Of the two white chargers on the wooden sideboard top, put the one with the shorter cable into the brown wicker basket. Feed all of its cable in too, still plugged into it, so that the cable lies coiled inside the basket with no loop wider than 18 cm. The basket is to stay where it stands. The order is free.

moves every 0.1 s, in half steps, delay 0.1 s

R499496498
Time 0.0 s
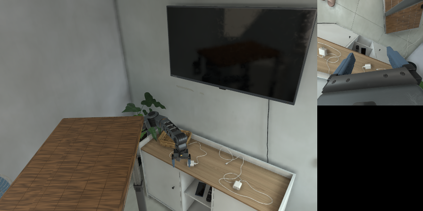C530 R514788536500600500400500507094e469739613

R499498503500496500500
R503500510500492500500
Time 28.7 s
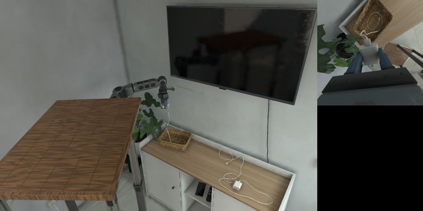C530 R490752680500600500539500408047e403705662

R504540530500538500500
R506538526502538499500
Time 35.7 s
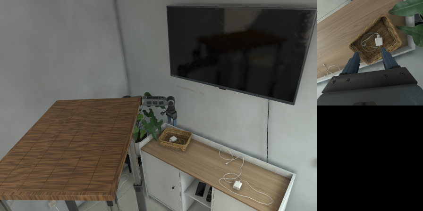C530 R504792667500600500440500580063e415726660

hold
R499498498
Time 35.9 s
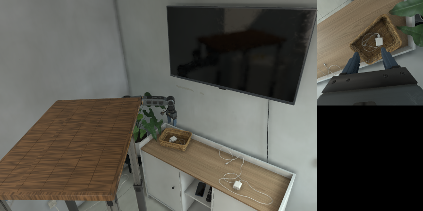C530 R504792667500600500440500580063e415726660

hold
hold
hold
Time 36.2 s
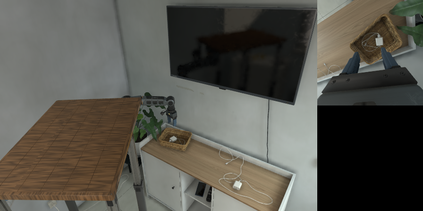C530 R505792667500600500440500580063e415726660

R500498500
hold
hold
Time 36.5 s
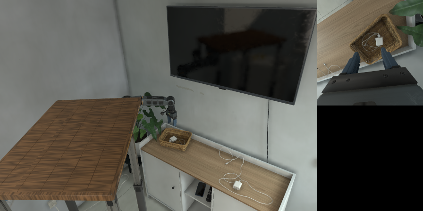C530 R505792667500600500440500580063e415726660

R498496497
hold
hold
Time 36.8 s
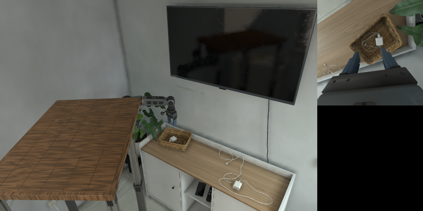C530 R505792667500600500440500580063e415726660

hold
hold
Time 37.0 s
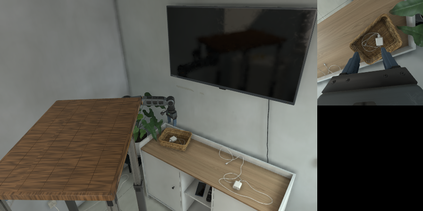C530 R505792667500600500440500580063e415726660

hold
hold
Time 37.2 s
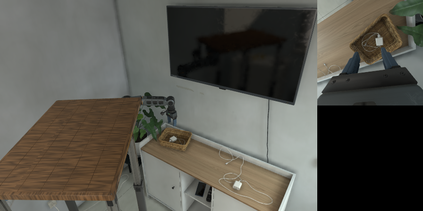C530 R505792667500600500440500580063e415726660

hold
hold
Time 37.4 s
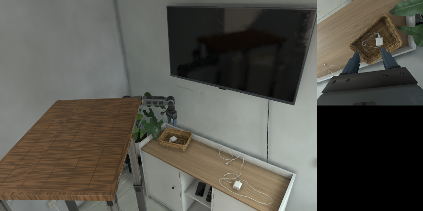C530 R505792667500600500440500580063e415726660

hold
hold
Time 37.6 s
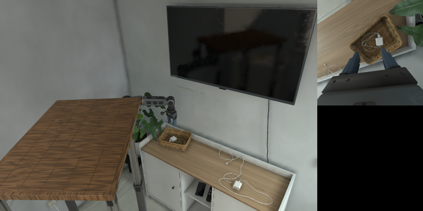C530 R505792667500600500440500580063e415726660

done
